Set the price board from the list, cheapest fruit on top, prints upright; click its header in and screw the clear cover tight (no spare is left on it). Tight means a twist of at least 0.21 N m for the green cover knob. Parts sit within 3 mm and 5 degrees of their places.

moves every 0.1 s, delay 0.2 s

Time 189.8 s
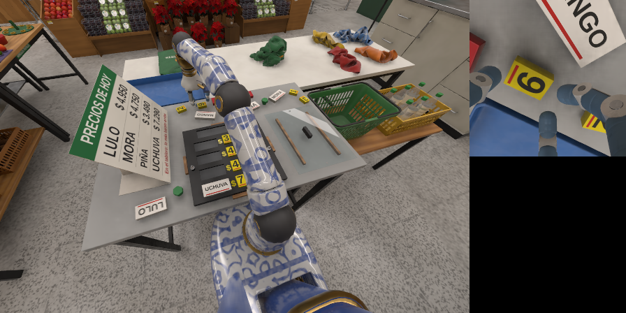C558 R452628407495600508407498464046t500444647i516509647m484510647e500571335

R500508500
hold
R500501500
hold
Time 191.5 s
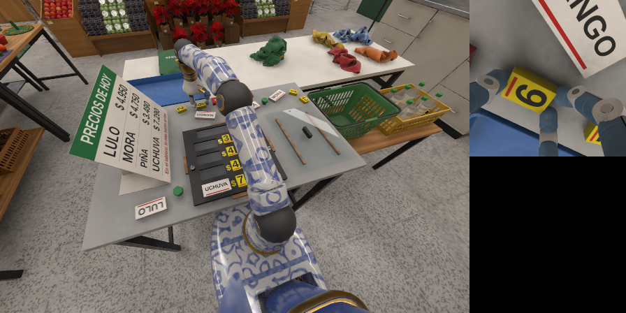C558 R452632407495600508407498464035t500451647i512508649m488508648e501570335

R501494500
R502487499
R506477495500502500500
R513471489500505500500
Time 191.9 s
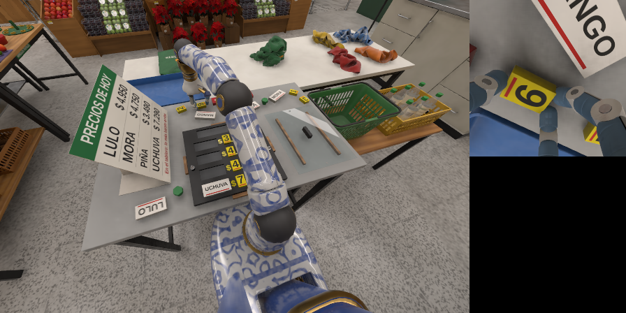C558 R452632407495600508407498464035t500451646i511508649m489507649e501570334

R526472479500514500500
R536478470500525500500
R540485466500533500500
R538492468500537500500
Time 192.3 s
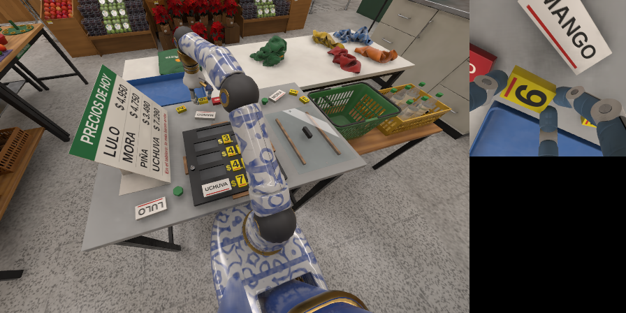C558 R458621403496600509404498474035t500451646i511508649m489507649e506561329

R536496469500539500500
R535498470499540500500
R535499470499540499500
R535500471499540499500
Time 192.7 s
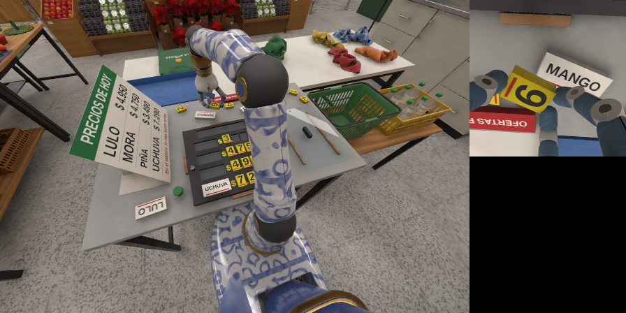C558 R474617390501599511403498525035t500451646i511508649m489507649e515545312

R537501470500540499500
R538502469499538500500
R540504467499534500500
R540508467499529499500
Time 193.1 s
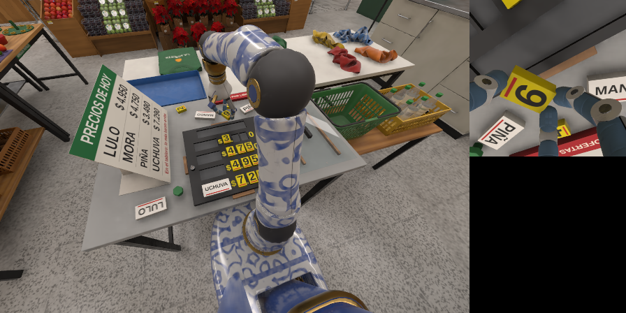C558 R490617377507599508433499574035t500451646i511508649m489507649e519538299

R531515474499518499500
R519519484499508500500
R509513492
hold
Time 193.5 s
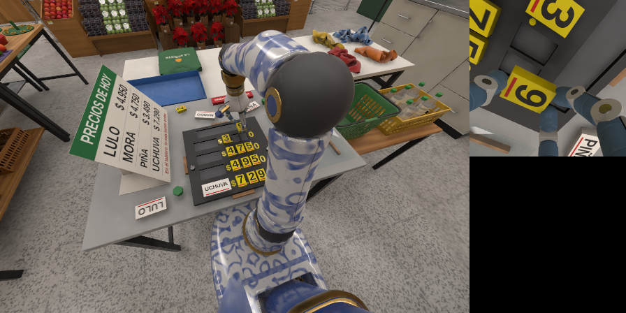C558 R506621365509599505467499595035t500451646i511508649m489507649e524534288

hold
R500500501
hold
hold
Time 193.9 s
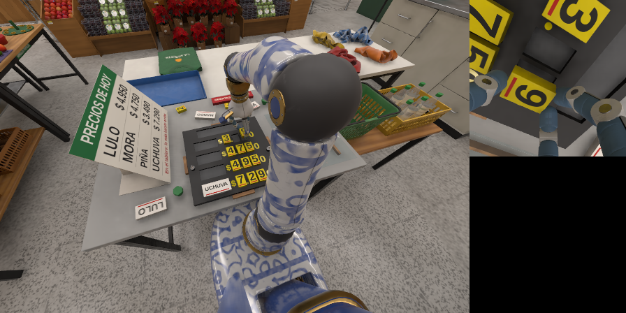C558 R508624362509599504469499595035t500451646i511508649m489507649e525533286

R500504500501500501500
R500509500
R501510499501500501500
R500508500
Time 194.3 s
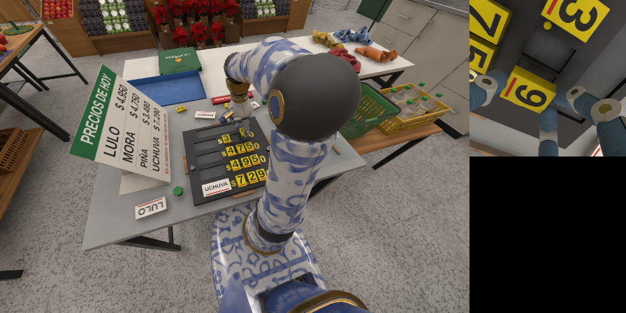C558 R508625363509600504469499595035t500451646i511508649m489507649e525533287

R500504500
hold
hold
Rt500493500i503502500m497502500
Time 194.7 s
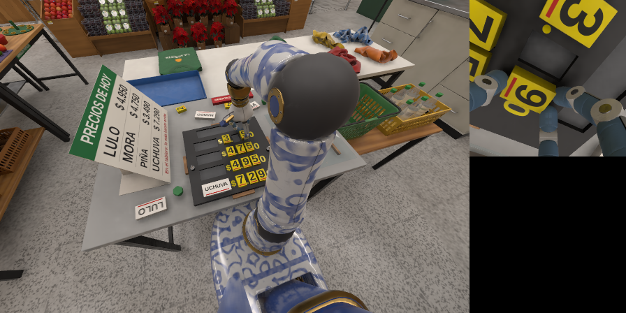C558 R508628363508600505469498595035t500451646i511507649m489507649e524534287

Rt500489500
Ri503502500
Rt500497500i504502500m497501500
Rt500502500m499501500
